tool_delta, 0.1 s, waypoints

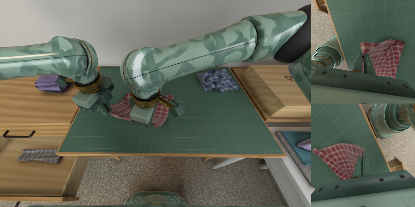R -24 345 196, -1 100 3, -30 2 -95, 2. L -179 347 242, 1 100 1, 37 -1 93, 8. Base. Head 0 52. Camera 1280, 0 78 62, 100 0 0

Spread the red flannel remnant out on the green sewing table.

R521492453504500492499 L479497453496500490499 B500500500 E500500
